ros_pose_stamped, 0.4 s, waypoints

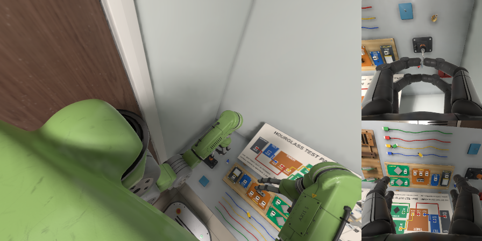R 418 -190 234, 0 0 -100, 0 100 0, 126, tips 18 -74 147, 18 74 147, -18 74 147, -18 -74 147. L 488 118 170, -1 0 -100, 18 98 0, 1, tips 19 9 130, 18 -8 130, -18 -5 129, -18 6 129. Base. Camera 92 51 832, 48 43 -77, 66 -75 0
right_pose: {position: {x: 0.4177, y: -0.1899, z: 0.2340}, orientation: {x: 0.000, y: -1.000, z: 0.000, w: 0.001}}
right_gripper: {position: 0.1261}
right_thumb: {thumb_x: 0.0184, thumb_y: -0.0739, thumb_z: 0.1467}
right_index: {index_x: 0.0184, index_y: 0.0737, index_z: 0.1467}
right_middle: {middle_x: -0.0184, middle_y: 0.0737, middle_z: 0.1467}
right_ring: {ring_x: -0.0184, ring_y: -0.0737, ring_z: 0.1467}
left_pose: {position: {x: 0.4881, y: 0.1179, z: 0.1697}, orientation: {x: -0.088, y: -0.996, z: 0.001, w: 0.006}}
left_gripper: {position: 0.0010}
left_thumb: {thumb_x: 0.0186, thumb_y: 0.0090, thumb_z: 0.1301}
left_index: {index_x: 0.0184, index_y: -0.0080, index_z: 0.1302}
left_middle: {middle_x: -0.0184, middle_y: -0.0055, middle_z: 0.1294}
left_ring: {ring_x: -0.0184, ring_y: 0.0062, ring_z: 0.1292}
base: {forward: 0.0000, left: 0.0000, turn_left: 0.000}

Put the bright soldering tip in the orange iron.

right_pose: {position: {x: 0.4161, y: -0.1892, z: 0.2343}, orientation: {x: 0.000, y: -1.000, z: 0.000, w: 0.000}}
right_thumb: {thumb_x: 0.0184, thumb_y: -0.0738, thumb_z: 0.1467}
right_index: {index_x: 0.0184, index_y: 0.0736, index_z: 0.1467}
right_middle: {middle_x: -0.0184, middle_y: 0.0736, middle_z: 0.1467}
right_ring: {ring_x: -0.0184, ring_y: -0.0736, ring_z: 0.1467}
left_pose: {position: {x: 0.4939, y: 0.1204, z: 0.1557}, orientation: {x: -0.088, y: -0.996, z: -0.001, w: 0.000}}
left_gripper: {position: 0.0000}
left_thumb: {thumb_x: 0.0186, thumb_y: 0.0023, thumb_z: 0.1258}
left_index: {index_x: 0.0184, index_y: 0.0036, index_z: 0.1236}
left_middle: {middle_x: -0.0184, middle_y: 0.0052, middle_z: 0.1231}
left_ring: {ring_x: -0.0184, ring_y: -0.0033, ring_z: 0.1231}
base: {forward: -0.0002, left: 0.0006, turn_left: -0.001}
